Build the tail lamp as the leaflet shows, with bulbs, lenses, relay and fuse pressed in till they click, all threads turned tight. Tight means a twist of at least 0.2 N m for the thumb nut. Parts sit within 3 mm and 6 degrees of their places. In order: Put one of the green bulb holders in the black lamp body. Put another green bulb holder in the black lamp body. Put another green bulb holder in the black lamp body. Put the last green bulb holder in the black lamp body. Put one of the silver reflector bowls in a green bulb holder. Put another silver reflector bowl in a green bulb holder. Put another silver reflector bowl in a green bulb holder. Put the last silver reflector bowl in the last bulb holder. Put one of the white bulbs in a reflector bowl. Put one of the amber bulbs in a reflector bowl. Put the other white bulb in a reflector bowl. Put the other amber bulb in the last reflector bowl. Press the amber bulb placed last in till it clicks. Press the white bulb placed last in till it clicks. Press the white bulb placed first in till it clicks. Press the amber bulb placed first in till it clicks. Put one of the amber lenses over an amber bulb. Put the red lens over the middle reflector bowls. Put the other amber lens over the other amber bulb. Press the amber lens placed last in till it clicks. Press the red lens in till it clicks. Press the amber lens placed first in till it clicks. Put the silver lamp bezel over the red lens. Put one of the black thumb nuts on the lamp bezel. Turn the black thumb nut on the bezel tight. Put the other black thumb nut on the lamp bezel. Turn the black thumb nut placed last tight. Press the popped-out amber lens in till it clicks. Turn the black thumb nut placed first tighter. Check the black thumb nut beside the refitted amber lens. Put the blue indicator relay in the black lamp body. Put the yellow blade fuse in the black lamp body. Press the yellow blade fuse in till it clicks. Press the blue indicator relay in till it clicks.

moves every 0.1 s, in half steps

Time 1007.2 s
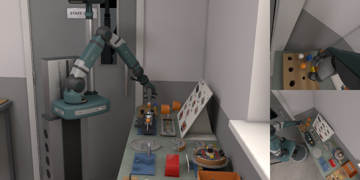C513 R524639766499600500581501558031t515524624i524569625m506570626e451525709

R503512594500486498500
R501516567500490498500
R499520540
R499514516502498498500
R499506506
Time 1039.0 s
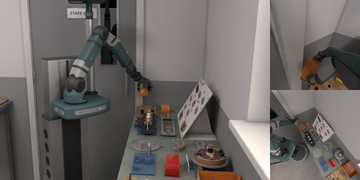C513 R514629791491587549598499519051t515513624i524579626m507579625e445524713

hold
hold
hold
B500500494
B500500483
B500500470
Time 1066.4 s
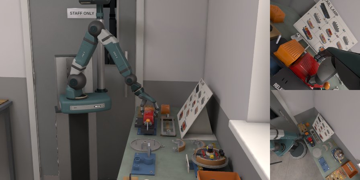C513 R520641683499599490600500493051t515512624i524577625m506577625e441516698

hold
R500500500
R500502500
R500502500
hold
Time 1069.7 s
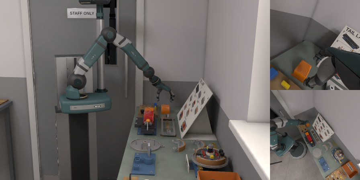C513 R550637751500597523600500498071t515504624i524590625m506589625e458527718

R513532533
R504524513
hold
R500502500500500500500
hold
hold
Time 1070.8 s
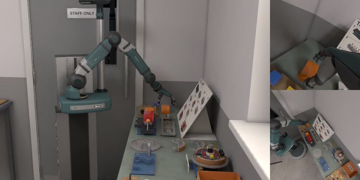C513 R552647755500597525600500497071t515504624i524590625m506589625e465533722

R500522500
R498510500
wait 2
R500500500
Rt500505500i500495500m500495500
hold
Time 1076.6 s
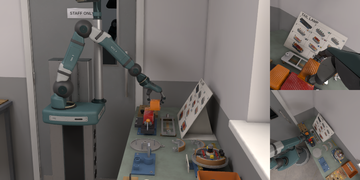C513 R528621677504597524599500484051t516513624i524578625m507578625e429515656

B559500500
B552500500
B542500500
B532500500
B520500500
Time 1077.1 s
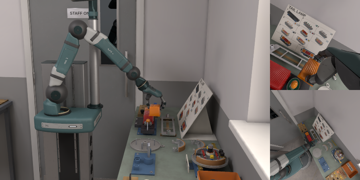C513 R526621652504597524599500484051t516513624i524578625m507578625e427515631

hold
hold
hold
hold
hold
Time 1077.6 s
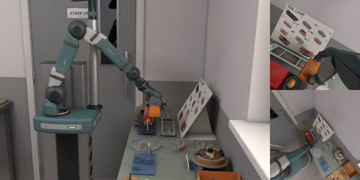C513 R526621650504597524599500484051t516513624i524578625m507578625e427515629

hold
hold
R495494505
R490490512500498500500
R480498525500494500500
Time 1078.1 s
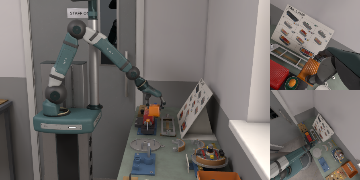C513 R525620651504597524599500484051t516513624i524578625m507578625e425515629

R480506523
R490506512
hold
R500500502
R500500502500500500500
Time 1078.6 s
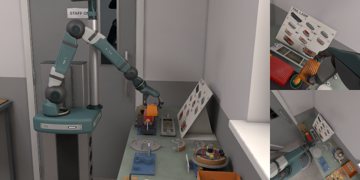C513 R523621654504597524599500487051t516513624i524578625m507578625e425515629

hold
hold
R498500498 B500500501
R499500494 B500500504
R501498492500502500500 B500500508
R501498492 B500500512
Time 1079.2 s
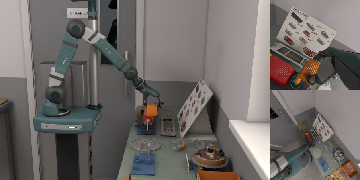C513 R523621655503597524599500487051t516513624i524578625m507578625e425515629

R502500488500504500500 B500500515
R501500482500504500500 B500500518
R502500478500506500500 B500500520
R502498474500506500500 B500500521
R503498470500506500500 B500500522
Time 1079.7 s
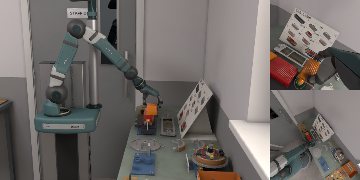C513 R522621658503597525599500490051t516513624i524578625m507578625e425514630

R504500466500508500500 B500500523
R504500464500508500500 B500500522
R506500464500508500500 B500500520
R506498464498508500500 B500500518
R504500466498508500500 B500500515
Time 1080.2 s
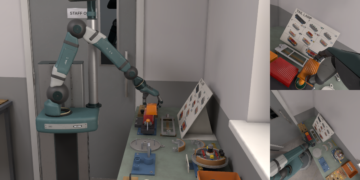C513 R522621659503597525600500490051t516513624i524578625m507578625e426514630

R503500468500506500500 B500500511
R503500472500506500500 B500500507
R502500478500504500500
R501500482500504500500
R502500486
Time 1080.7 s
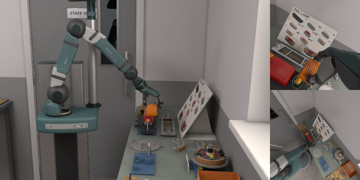C513 R522621655503597525599500487051t516513624i524578625m507578625e425514629

R502500490500502500500
hold
hold
hold
R495494505500498500500
R487494514500496500500
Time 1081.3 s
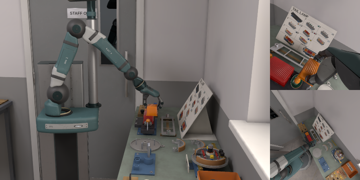C513 R522620654503597525599500487051t516513624i524578625m507578625e425514629

R478512525500494500500
R475534530500492500500
R482542525500494500500
R489534516
R495518507
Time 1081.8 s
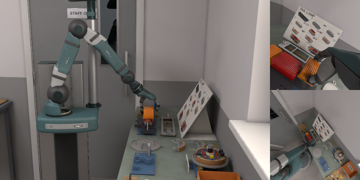C513 R518627660502597525600500492051t516513624i524578625m507578625e427515631

R496506501500500500500
hold
hold
R500512502500500498500
R500526502
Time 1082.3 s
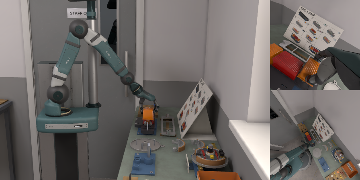C513 R517629660503597525600499492051t516513624i524578625m507578625e428515631

R500542502
R500548502
R500544500
R500532500
R498516500
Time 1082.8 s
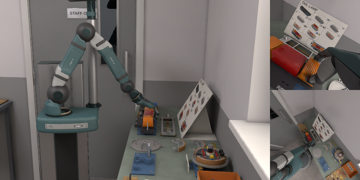C513 R517639661503597525600499492051t516513624i524578625m507578625e436519633

R498504500
Ri499490499m499490498
hold
hold
R500500500
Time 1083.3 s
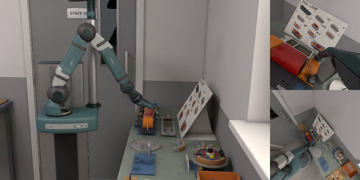C513 R517640661503597525600499492051t516513624i524579625m506579625e437519633

R500502500498498500500
R500504500
R500504500500500500500
hold
R502502500
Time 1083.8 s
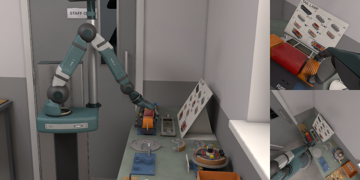C513 R517641661503597525600499493051t516513624i524578625m506578625e437519634

R500500500
R498500500
R498500500
hold
R500502500t500521497
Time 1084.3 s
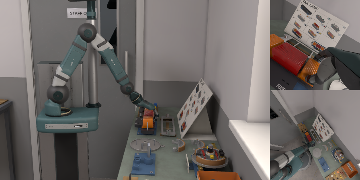C513 R517641661503597525600499493051t516513624i524578625m506578625e437519634

hold
hold
R500502500t500516498i500492499m500492499
Rt500505500i500497500m500497500
Rt500499500i500501500m500501500
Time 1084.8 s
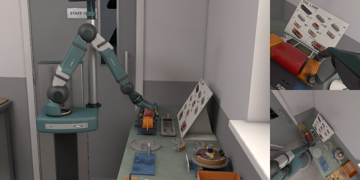C513 R517641661503597525600499493053t516512625i524579626m506579626e438519634

Rt500497500i500503500m500503500
Rt500495500i500505500m500505500
Rt500491500i500511500m500511500
Rt500493500i500508500m500509500
Rt500497500m500505500
R500498500
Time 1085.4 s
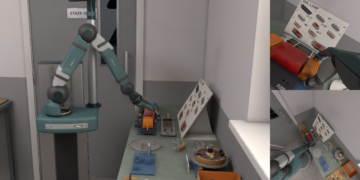C513 R517642661503597525600499493071t516503625i524589626m506590626e438519634

R500490500t499501500
R500480500
R498470500
R498464500
R500468500
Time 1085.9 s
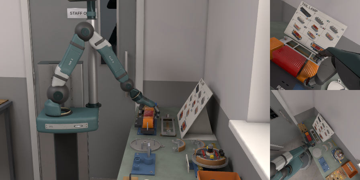C513 R517636661503597525600499493070t515504625i524589625m506590626e433517633

R500478500
R500488500
hold
hold
hold
hold
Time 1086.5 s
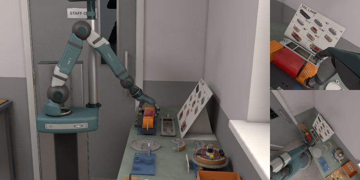C513 R517633661503597525600499493070t515504625i524589625m506590626e431516632

R500488490498500500500t500505500i500494500m500494500
R500478476496500499500t500511500i500488500m500488500
R501478447492502499500t500511500m500488500
R501486421488504500500t500510500i500488500m500487500
R500490401486504502500t500510500i500489500m500489500
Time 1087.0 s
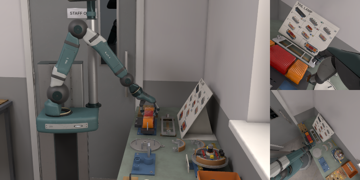C513 R518629648503598518600498491044t515516625i524575626m506575626e427514629

R500492389483506503500t500509500i500495500m500494500
R501494383483506503500t500504500i500498500m500498499
R501494383483504503500t501509498i499493499m500493498
R502496391483504503500t500503500i500497500m500498500
R500500403486504502500t501510498i499495499m500495499
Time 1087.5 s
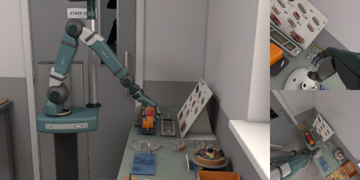C513 R518628620501600504599499487026t515526624i524567625m506567625e425514623

R500510429489502502500t500499500i500501500m500502500
R501516458t500498500m500502500
R501512480t499496501
R500504490498500500500
R499500496
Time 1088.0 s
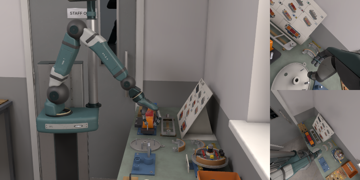C513 R518630612500600500599500486028t515525624i523568625m506568625e427514620

R498500498500500500500
R500500500 B500500499
B500500489
B500500472
R498500498 B500500454
